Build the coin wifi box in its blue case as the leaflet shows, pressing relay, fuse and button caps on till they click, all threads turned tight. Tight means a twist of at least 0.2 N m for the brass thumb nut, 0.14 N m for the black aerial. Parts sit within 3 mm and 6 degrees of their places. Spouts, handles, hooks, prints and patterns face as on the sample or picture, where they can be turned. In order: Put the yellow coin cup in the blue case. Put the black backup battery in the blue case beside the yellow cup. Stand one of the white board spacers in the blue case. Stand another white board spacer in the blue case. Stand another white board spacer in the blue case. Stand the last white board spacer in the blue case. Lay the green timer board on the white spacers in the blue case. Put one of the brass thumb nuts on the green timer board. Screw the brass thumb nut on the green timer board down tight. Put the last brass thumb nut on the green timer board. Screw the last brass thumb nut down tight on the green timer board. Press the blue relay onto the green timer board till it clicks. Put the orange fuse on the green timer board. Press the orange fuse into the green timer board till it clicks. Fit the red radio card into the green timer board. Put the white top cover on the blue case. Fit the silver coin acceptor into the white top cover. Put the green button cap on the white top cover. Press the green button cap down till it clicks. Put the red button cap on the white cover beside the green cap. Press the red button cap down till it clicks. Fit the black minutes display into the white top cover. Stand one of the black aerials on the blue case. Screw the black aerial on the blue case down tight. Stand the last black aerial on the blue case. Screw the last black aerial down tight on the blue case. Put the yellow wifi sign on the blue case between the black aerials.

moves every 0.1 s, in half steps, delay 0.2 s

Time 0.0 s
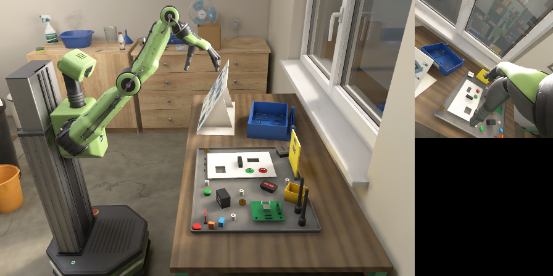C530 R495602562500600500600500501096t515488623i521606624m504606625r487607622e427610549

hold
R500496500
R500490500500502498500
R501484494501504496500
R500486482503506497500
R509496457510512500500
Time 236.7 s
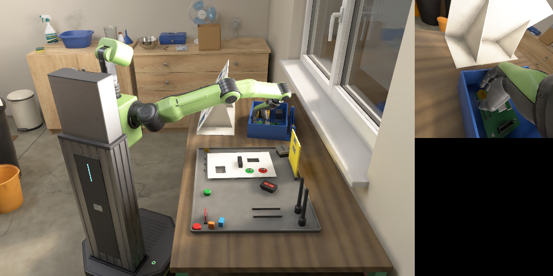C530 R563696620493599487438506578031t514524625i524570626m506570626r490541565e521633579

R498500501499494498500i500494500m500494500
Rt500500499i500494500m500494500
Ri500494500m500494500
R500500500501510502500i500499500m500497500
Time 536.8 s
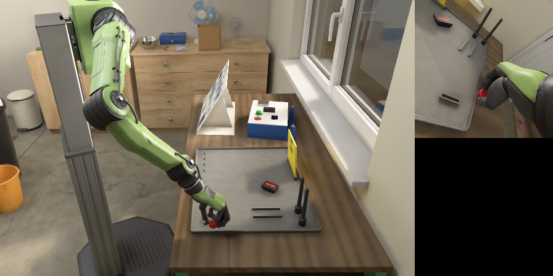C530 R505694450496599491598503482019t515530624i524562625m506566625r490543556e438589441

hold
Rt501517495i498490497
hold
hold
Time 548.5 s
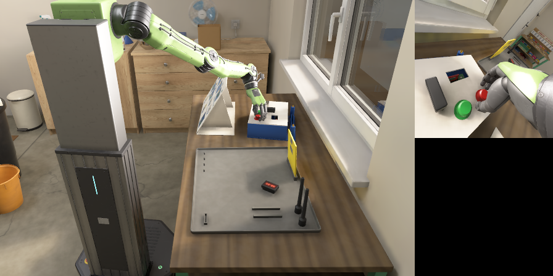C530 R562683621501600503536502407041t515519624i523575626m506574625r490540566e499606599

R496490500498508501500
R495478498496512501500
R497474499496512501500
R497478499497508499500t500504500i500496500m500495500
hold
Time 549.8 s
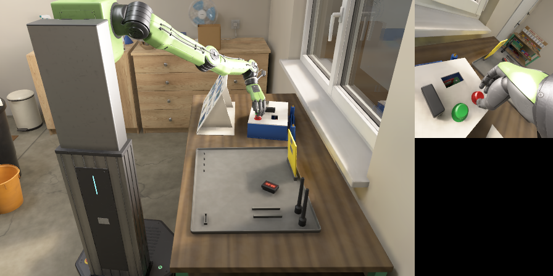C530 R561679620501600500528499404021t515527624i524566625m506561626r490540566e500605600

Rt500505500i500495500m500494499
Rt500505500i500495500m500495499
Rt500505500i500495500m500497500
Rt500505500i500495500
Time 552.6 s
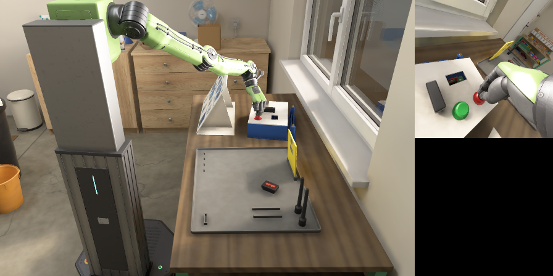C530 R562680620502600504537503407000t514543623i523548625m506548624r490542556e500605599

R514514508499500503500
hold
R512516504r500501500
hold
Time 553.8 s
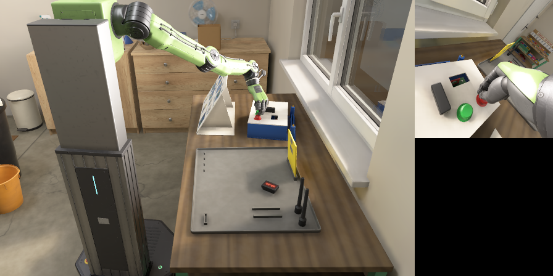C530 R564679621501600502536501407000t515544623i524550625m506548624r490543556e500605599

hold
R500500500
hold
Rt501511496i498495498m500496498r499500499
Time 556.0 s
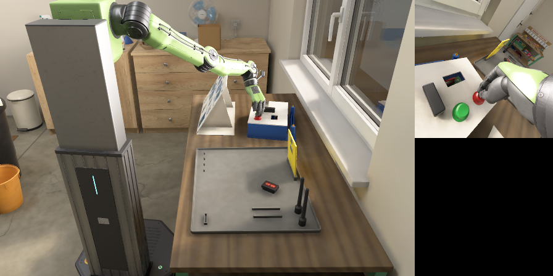C530 R561680620503600501530500405000t516546622i524552626m505547623r490543556e499605599

R494538496499494503500
R494542496499494503500
R494548496500494504500
R494552496500494504500
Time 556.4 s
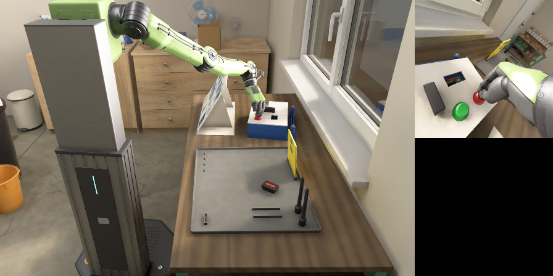C530 R561680620504600502533501406000t516546622i524552626m505547623r490543556e499606599

hold
R493552494
R513514506499500503500
hold
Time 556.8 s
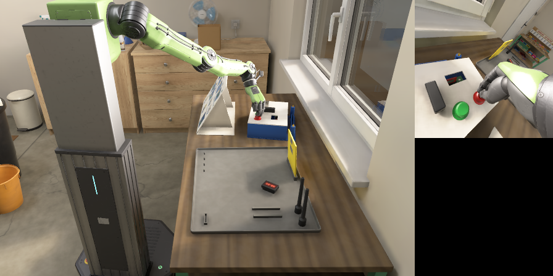C530 R561680620504600503535502406000t516547622i525553626m505547623r490543556e499606599

hold
hold
hold
R499496498496500501500
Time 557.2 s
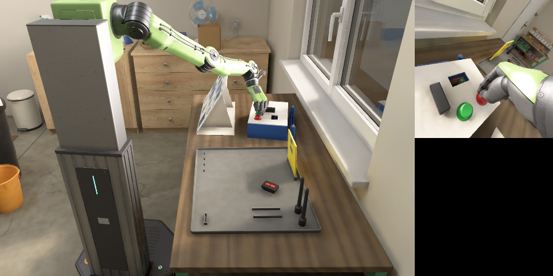C530 R563680621503600503535502406000t516547622i524552626m505547623r490543556e500605599

R497480499494502500500
R493466503495508498500
R482464505496514495500t501510496i497491497
R474482505498518494500t500500499i499500499m501505501r500499502
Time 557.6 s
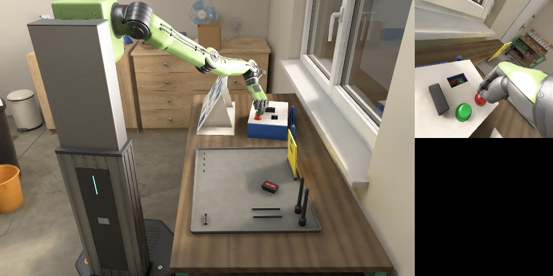C530 R563678621503600500533499406000t516547622i524552626m505547623r490543556e500606598

R472504504500518494500t499482502i502515501m501519502r500499505
R476514505500516496500t499469502i501521500m501530502r500497509
R482512503500512496500t499470503i500520500
R488506502i498515499m500515500
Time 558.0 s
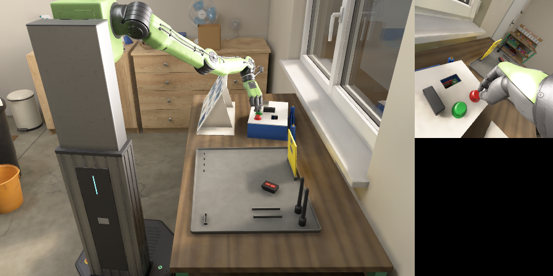C530 R558675622508600498522497402004t516539623i525560626m506558624r490542559e499607598

Rt500493500m500506500r500500502
hold
hold
hold
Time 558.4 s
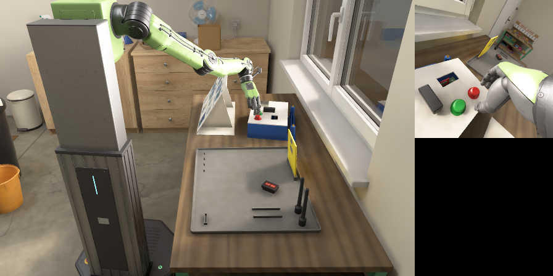C530 R556676623509600498518497402048t515515625i523578625m506579625r490540566e498608598

B500500494
B500500482
B500500468
R502502495 B500500456
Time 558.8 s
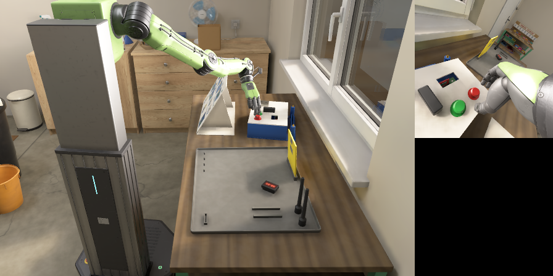C530 R557676622509600498517497401049t515515625i523579625m506579625r490540566e498608598

B500500446
R503500496 B500500437
B500500430
B500500424
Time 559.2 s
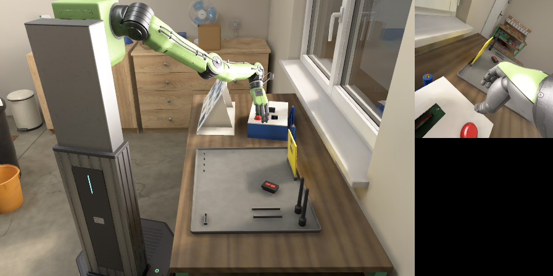C530 R565676598508600497503496400049t515515625i523579625m506579625r490540566e503608585

R499500498 B500500420
R499500498500502500500 B500500420
B500500422
R499500501500500500500 B500500425
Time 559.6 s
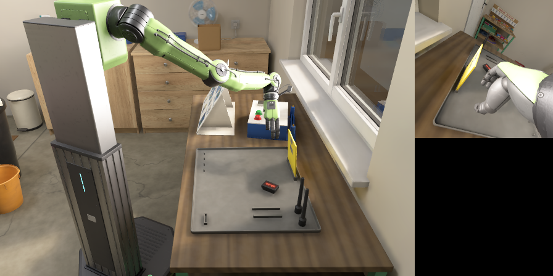C530 R572676559507600495481496402049t515515625i523579625m506579625r490540566e508608561

B500500430
B500500438
B500500448
R499498502 B500500459
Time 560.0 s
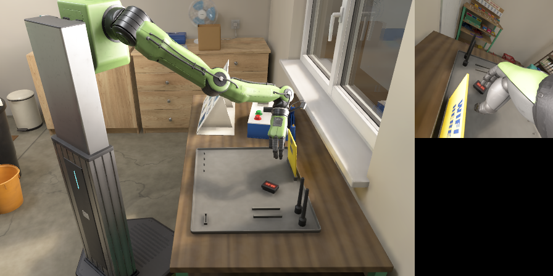C530 R569676521506600494460497408049t515515625i523579625m506579625r490540566e508608537

R500498504 B500500470
B500500483
R500500504
hold
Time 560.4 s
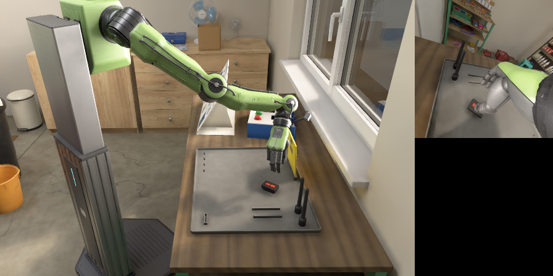C530 R565676502505600493450497413049t515515625i523579625m506579625r490540566e505608522

hold
hold
hold
R494506506499506497500
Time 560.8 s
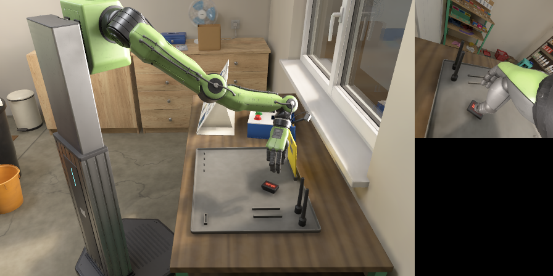C530 R565676502505600493450497413049t515515625i523579625m506579625r490540566e504608521

R488514514497512496500
R483522518497516496500
R480524519496518495500
R482522515496516495500
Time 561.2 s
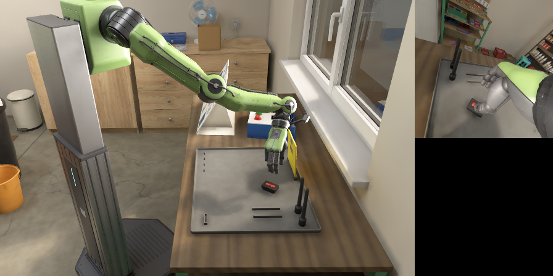C530 R563678504507599492445497416049t515515625i523579625m506579625r490540566e504608522

R485516510497512496500
R493510505
R496504503500502500500
hold
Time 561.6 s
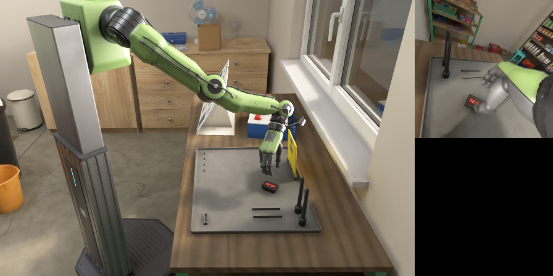C530 R560682506509599489437497423049t515515625i523579625m506579625r490540566e504610525

R500498500
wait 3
R500498500
hold
hold
R500500500
hold
R500504500
R500518500e500518500
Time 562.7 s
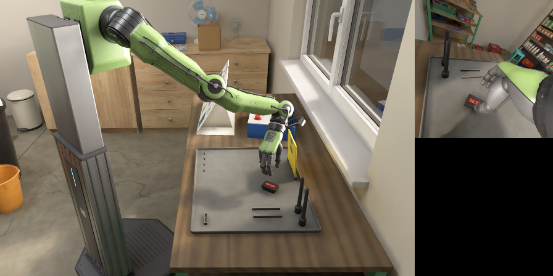C530 R560682506509599489437497423049t515515625i523579625m506579625r490540566e504609526

R500534500e500536500
R502548501e500546500
R502550501e502546501
R500546500e500546500
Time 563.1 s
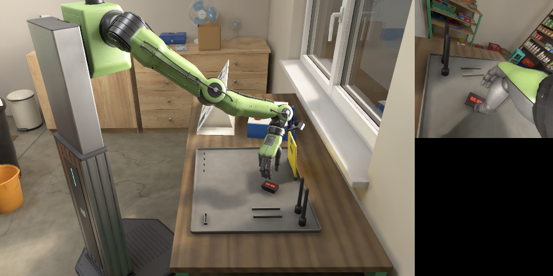C530 R560687506509599489437497423049t515515625i523579625m506579625r490540566e504613526

R500532500e499538497
Re499520497
R500502500
hold
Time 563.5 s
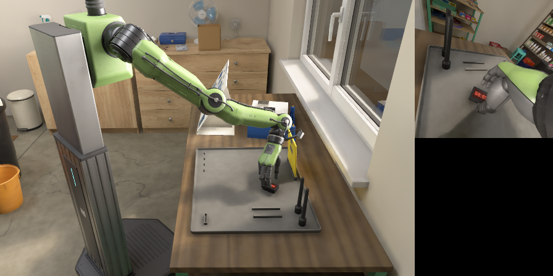C530 R560696506509599489437497423049t515515625i523579625m506579625r490540566e504622526

hold
hold
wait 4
R496512500
R493524496501498498500
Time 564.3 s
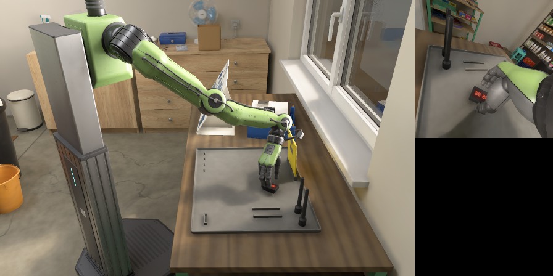C530 R560696506509599489437497423049t515515625i523579625m506579625r490540566e504623526

R493526496
R497520498501498498500t500505500i500496500m500496500
R500512500t500506500i500495500m500495500
Rt500506500i500495500m500495500
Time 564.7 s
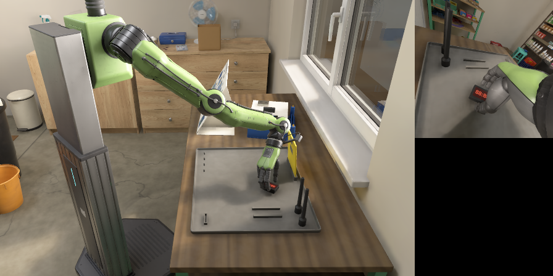C530 R559700506509599489437497422049t515515625i523579625m506579625r490540566e503623526

Rt500505500i500495500m500495500
R500498500500500500500t500504500i500495500m500495500
Rt500504500i500495500m500495500
Rt500503499i500499499m500499499
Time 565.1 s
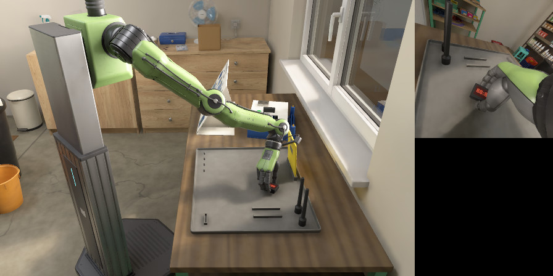C530 R559701506510599490438498422037t515521625i523573625m506574625r490540566e503623527

Rt500511498i500496499m500497499r500500498
Rt501519495i499493498m500493497r500500497
R500498500t502521495i499491498m500491497
R502484501499502502500i499489498m499490497r500500497
